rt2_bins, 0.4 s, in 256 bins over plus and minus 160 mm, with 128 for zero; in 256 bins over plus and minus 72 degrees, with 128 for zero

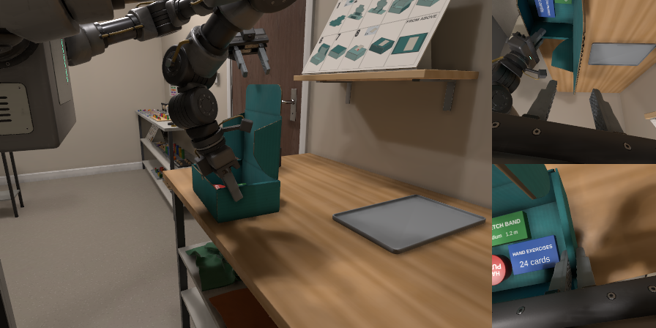R 443 -133 63, 42 -1 -91, -3 -100 0, 9. L 562 5 335, -1 -65 -76, 98 -16 12, 50. Base. Camera 200 -706 297, 41 87 -26, 90 -43 0

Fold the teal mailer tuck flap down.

0 128 128 128 128 128 128 255 136 126 125 121 137 136 140 128 128 128
